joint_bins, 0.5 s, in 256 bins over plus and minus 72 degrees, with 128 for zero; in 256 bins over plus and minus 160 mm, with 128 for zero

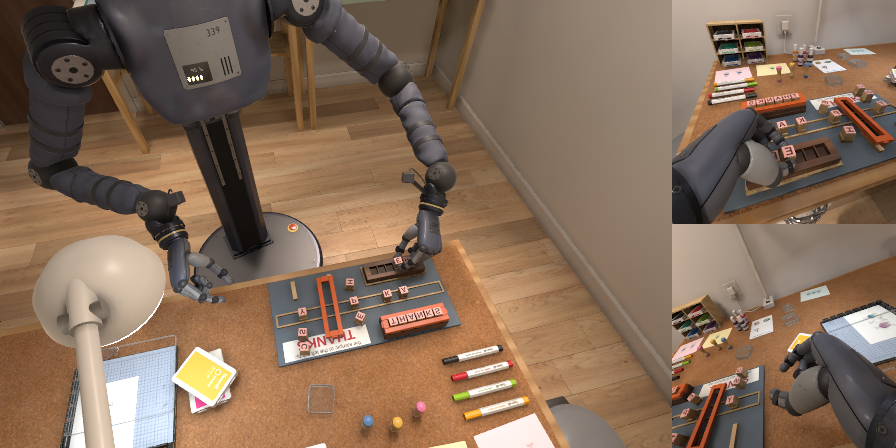R joints -18 31 -25 128 -22 -46 113, 439 -149 124, 54 61 -58, 75 -66 0, 15, tips 15 26 124, 15 67 125, 6 43 74, -10 40 66, -21 39 60. L joints 16 48 -32 82 98 -40 -16, 527 247 50, -8 -59 -80, -96 25 -9, 4, tips 15 -34 124, 15 -62 125, 7 -45 63, -10 -42 56, -22 -42 51. Torso joints 734. Base. Camera 864 -123 811, -53 30 -79, 49 87 0

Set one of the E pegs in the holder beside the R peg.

128 128 128 128 128 128 128 38 128 128 128 128 128 128 128 128 128 128 128 128 128 128 128 132 125 127 120 132 121 127 0 128 128 128 128 128 128 128 128 128 128 128 128 128 128 128 128 128 128 128
